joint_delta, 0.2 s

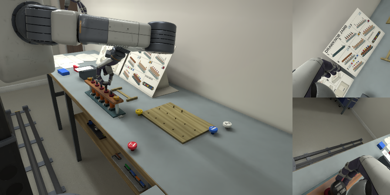R joints 80 40 -100 113 104 -50 -46, 391 -39 136, -2 0 -100, -31 95 1, 26, tips 15 26 124, 23 68 125, 5 67 125, -10 43 56, -22 42 51. L joints 95 74 -64 96 105 -85 -14, 511 377 432, 0 0 -100, -77 64 0, 96, tips 15 12 123, 21 -106 124, 4 -106 125, -13 -107 122, -28 -104 102. Torso joints 807. Base. Camera -201 -862 509, 67 61 -42, 68 -74 -1

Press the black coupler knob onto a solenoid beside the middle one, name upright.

R497498501496503497492496t500499500i500501500m500501500r500500500l501500501 L499501500501500501500500
